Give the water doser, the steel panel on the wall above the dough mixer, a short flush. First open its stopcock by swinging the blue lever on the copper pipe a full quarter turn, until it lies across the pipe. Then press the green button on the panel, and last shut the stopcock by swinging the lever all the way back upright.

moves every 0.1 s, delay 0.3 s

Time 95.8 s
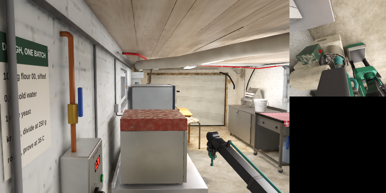C505 R610647621500600501600500502040e619609600

hold
R500497500
R500490500e500490500
R500482500e500482500
R500477500e500477500
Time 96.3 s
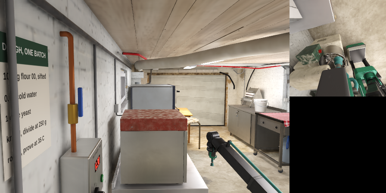C505 R610647621500600501600500502040e619609600

R500477500e500477500
R500480500e500480500
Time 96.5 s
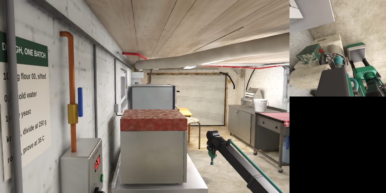C505 R610644621500600501600500502040e619608600

R500488500e500488500
hold
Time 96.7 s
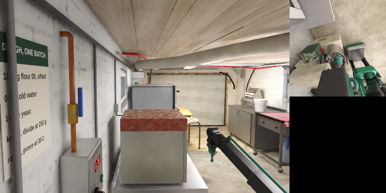C505 R610639621500600501600500502040e619603600

hold
hold
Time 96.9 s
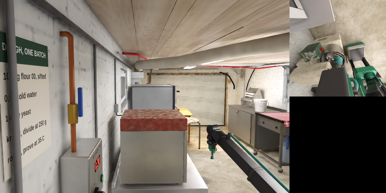C505 R610635621500600501600500502040e619598600

hold
hold
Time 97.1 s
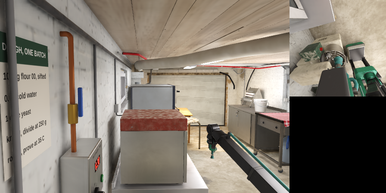C505 R610634621500600501600500502040e619597600

R494495492501499501500
R487489482503497503500
R480483471505495505500
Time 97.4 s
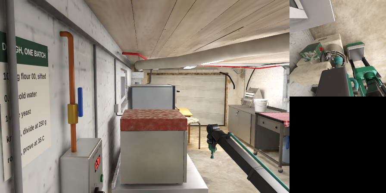C505 R610634621500600501600500502040e619597600

R476479465506494506500
R473477462507493507500
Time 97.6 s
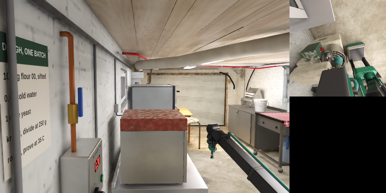C505 R609634620499600501600501502040e618596599

R471476460507493507500
R471476459507493507500
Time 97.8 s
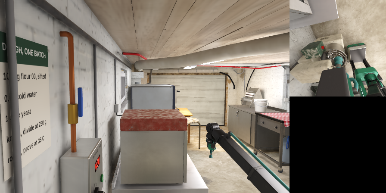C505 R605630614495600505600504506040e616593592

R471476460506493507500
R470476459506492508500
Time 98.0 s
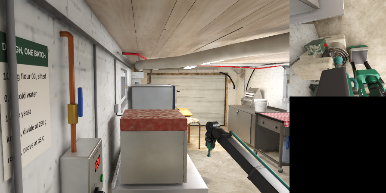C505 R599625606490599509599509511040e614590582

R470475458507493508500
R471476459507493507500
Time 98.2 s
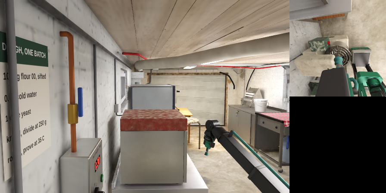C505 R593620597485598514598513517040e611586572

R470475458507493508500
R471476460507493508500
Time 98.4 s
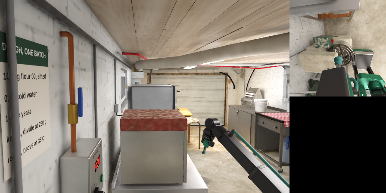C505 R586615588478596518596517523040e608582562

R471476460507493507500
R471476460507493507500
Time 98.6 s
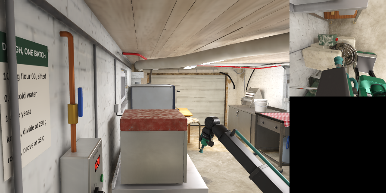C505 R580609579472594521593521529040e605579552

R471476460507493507500
R471476459506492508500
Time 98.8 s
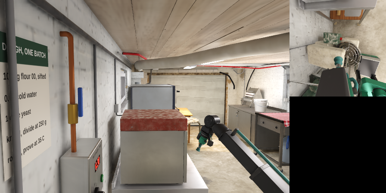C505 R573604571466591525590525535040e602575543

R471476459506492508500
R470475459507493507500
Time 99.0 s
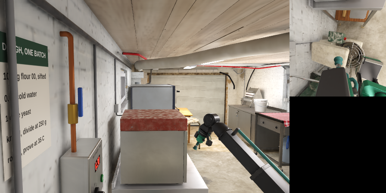C505 R567599562460587528587527541040e599572534

R471475459507493507500
R471475459507492508500
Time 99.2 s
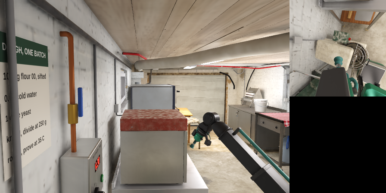C505 R561594553454584529583530547040e596570525

R470476459507492508500
R471476460507493507500
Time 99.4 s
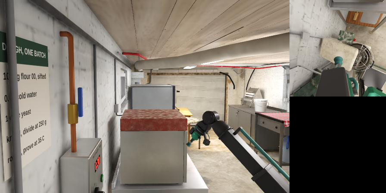C505 R554589544448579531579531553040e593567516

R471476460507493507500
R471475459507493508500
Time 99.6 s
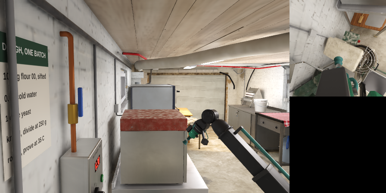C505 R548583535442575532574533559040e590564508

R471475460506493507500
R472475460506493507500
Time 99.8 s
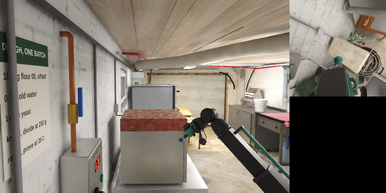C505 R541578527436570533569533565040e587562500

R471476460507493508500
R471476459507492508500
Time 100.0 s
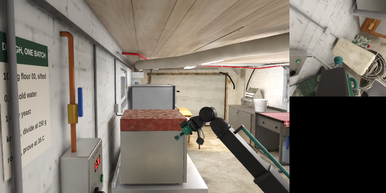C505 R535573518431564533564533570040e584559492

R471475459507492507500
R472475460507493507500
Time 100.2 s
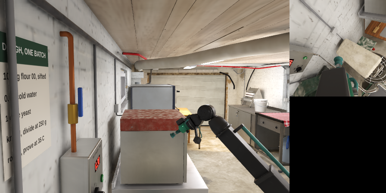C505 R529567509426559532558533574040e580556485

R471475459507493508500
R471476459507493508500
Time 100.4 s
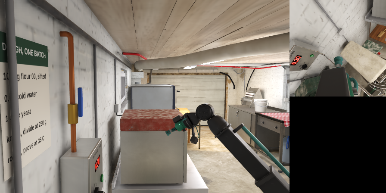C505 R522562500421553531552532579040e576554478

R471475458507492507500
R472475459507492507500
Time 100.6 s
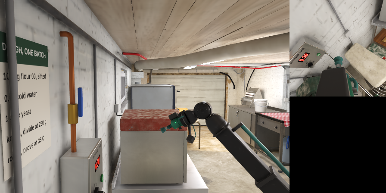C505 R516557491417547529546530584040e572552470

R472475460507493508500
R472475459507493508500
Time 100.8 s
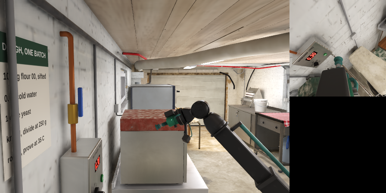C505 R510552482413541527540528587040e568550464

R471474459507493507500
R471474459507492507500
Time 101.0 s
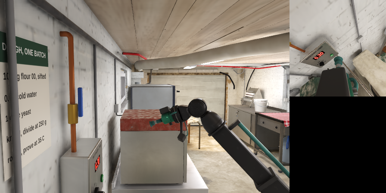C505 R504546473410535524534525591040e564547457

R471474459507492507500
R472475459507493507500
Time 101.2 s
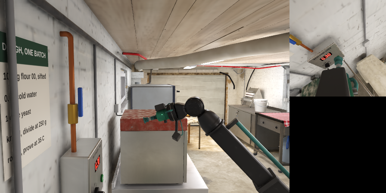C505 R498541465407529521528522594040e560545451

R472475459507493508500
R472475459507492508500
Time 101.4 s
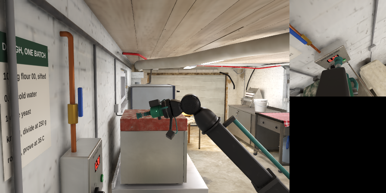C505 R491535456404523517522518596040e555542444

R473475460506492507500
R474476462506493507500
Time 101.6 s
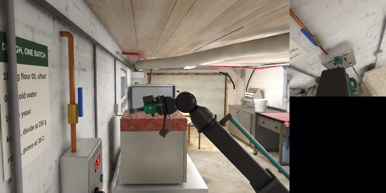C505 R485530447402517513516514598040e550539438

R476478464506494506500
R481483473505495505500
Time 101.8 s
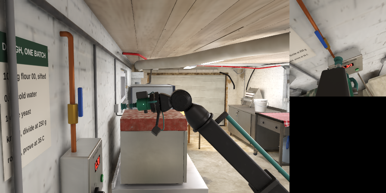C505 R479524438401511508509509599040e544537432

R487487481503496504500
R494494491
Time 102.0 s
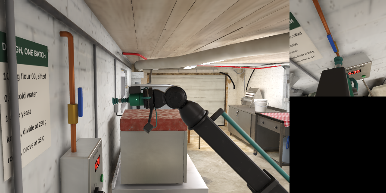C505 R473519429400505504504505600040e539534427

R499498497
hold
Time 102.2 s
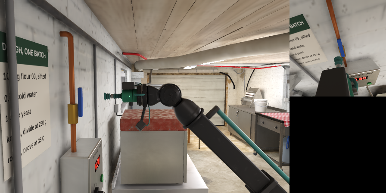C505 R469515423400502500500501600040e535532423

R501500500501500500500
hold
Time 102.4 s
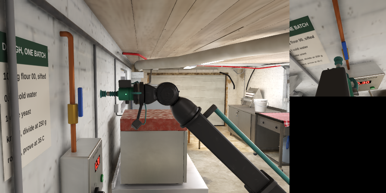C505 R467514421400500498498500600040e533531421

R500500500500500500500
R498500500
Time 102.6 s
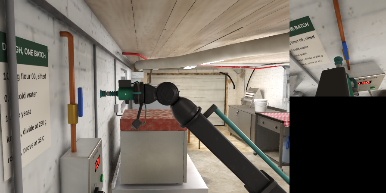C505 R467514421400500498498500600040e533531421

R489500499
R479500498
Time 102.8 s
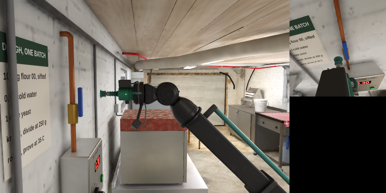C505 R467514421400500498498500600040e533531421

R471500498
R468500498
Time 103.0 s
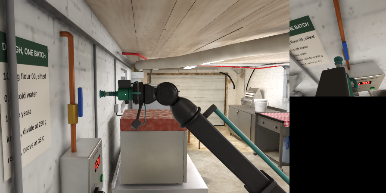C505 R466514420400500498498500600040e533531421

R472500500
R479499504
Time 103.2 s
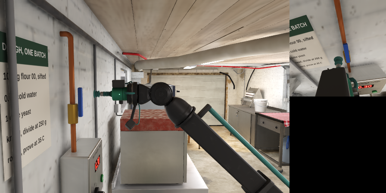C505 R461514420400500498498500600040e529531421

R489498512
R495498519
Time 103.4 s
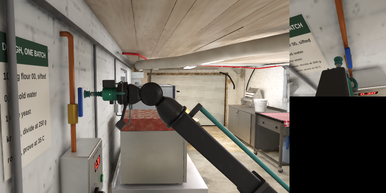C505 R454514420400500498498500600040e522531420

R498500524
R499501530
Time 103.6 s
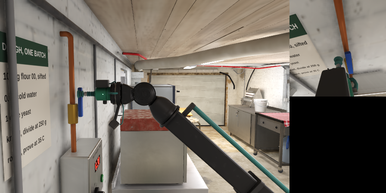C505 R450513421400500498498500600040e518530421

R498506532
R499510530
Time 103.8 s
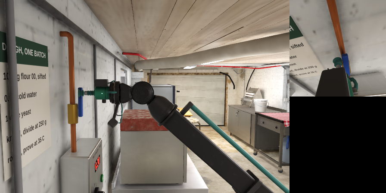C505 R450513424400500498498500600040e516530424

R499515528
R499519524
